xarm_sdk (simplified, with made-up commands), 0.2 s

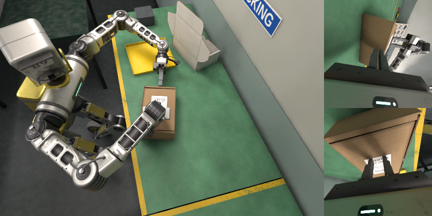R 470 -41 99, -2 43 -90, -100 -7 -1, 26. L 459 150 74, 6 -94 -34, 3 -34 94, 6. Base. Camera 537 -459 881, -6 50 -86, 99 12 1
right.set_servo_cartesian([470.1, -41.1, 99.2, -179.6, 25.5, -86.0])
right.set_gripper_position(203)
left.set_servo_cartesian([458.5, 150.1, 73.5, 109.9, 0.4, 3.7])
left.set_gripper_position(46)
base.move(0.0, 0.0, 0.0)

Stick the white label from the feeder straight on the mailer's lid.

right.set_servo_cartesian([468.3, -21.6, 95.3, -180.2, 25.2, -86.2])
right.set_gripper_position(204)
left.set_servo_cartesian([459.2, 146.0, 66.2, 110.0, 0.4, 3.7])
left.set_gripper_position(62)
base.move(-0.1, 0.1, 0.0)
